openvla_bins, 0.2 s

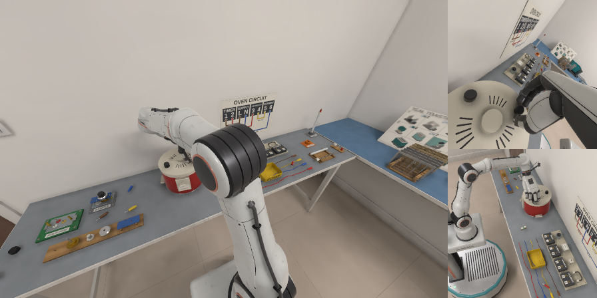R -154 48 763, 0 79 61, 88 -30 38, 31, tips 21 41 177, 34 93 178, 8 93 178, -14 57 94, -31 56 84. Camera 682, 0 -79 -61

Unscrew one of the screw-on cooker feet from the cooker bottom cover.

128 128 128 129 146 142 41 128 129 127 128 127 127 128 126 128 128 128 128 128 128 128
